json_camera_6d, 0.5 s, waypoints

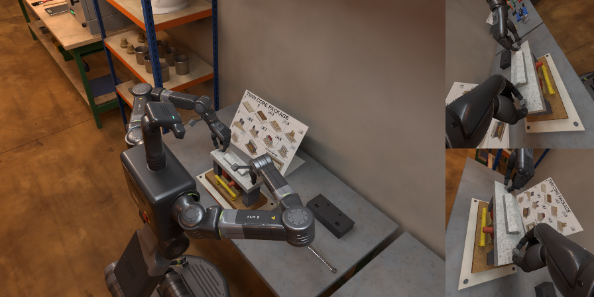R 130 132 1498, 2 73 68, -4 -68 73, 5, tips 15 32 124, 16 61 124, 7 44 73, -10 40 65, -21 39 59. L -11 -1 1637, 1 72 69, -80 -41 44, 10, tips 15 -29 124, 15 -64 126, 6 -44 73, -10 -40 65, -21 -39 59. Base. Camera 2185, 0 -72 -69
{"right": {"position": [0.130, 0.132, 1.498], "rotation": [-0.999, 0.042, -0.022, -0.045, -0.681, 0.731], "gripper": 0.005, "thumb": [0.015, 0.032, 0.124], "index": [0.016, 0.061, 0.124], "middle": [0.007, 0.044, 0.073], "ring": [-0.010, 0.040, 0.065], "little": [-0.021, 0.039, 0.059]}, "left": {"position": [-0.011, -0.001, 1.637], "rotation": [-0.603, 0.555, -0.573, -0.798, -0.414, 0.439], "gripper": 0.010, "thumb": [0.015, -0.029, 0.124], "index": [0.015, -0.064, 0.126], "middle": [0.006, -0.044, 0.073], "ring": [-0.010, -0.040, 0.065], "little": [-0.021, -0.039, 0.059]}, "base": [0.000, 0.000, 0.000]}

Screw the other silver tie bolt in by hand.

{"right": {"position": [0.130, 0.133, 1.499], "rotation": [-0.622, 0.546, -0.561, -0.783, -0.423, 0.457], "gripper": 0.014, "thumb": [0.015, 0.027, 0.125], "index": [0.015, 0.068, 0.126], "middle": [0.006, 0.043, 0.074], "ring": [-0.010, 0.040, 0.066], "little": [-0.021, 0.039, 0.060]}, "left": {"position": [-0.012, 0.001, 1.637], "rotation": [0.190, 0.678, -0.710, -0.982, 0.134, -0.135], "gripper": 0.011, "thumb": [0.015, -0.028, 0.125], "index": [0.014, -0.066, 0.125], "middle": [0.006, -0.044, 0.074], "ring": [-0.010, -0.040, 0.066], "little": [-0.021, -0.039, 0.059]}, "base": [0.000, 0.000, 0.000]}
